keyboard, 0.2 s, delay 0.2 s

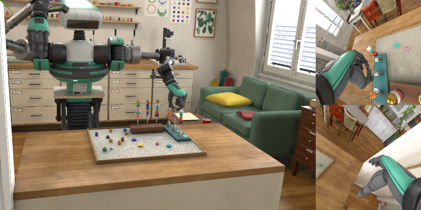R -437 139 1276, 0 100 0, 30 0 -95, 96, tips 15 -12 123, 21 106 124, 4 106 125, -13 107 122, -28 104 102. L 111 427 1563, 0 100 0, -72 0 69, 2, tips 18 -34 106, 19 -58 108, 7 -44 65, -10 -42 57, -21 -41 52. Base. Camera 563, 1 25 97, 100 -5 0

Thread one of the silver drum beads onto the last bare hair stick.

L> f8 x1 thumb -1 2 0
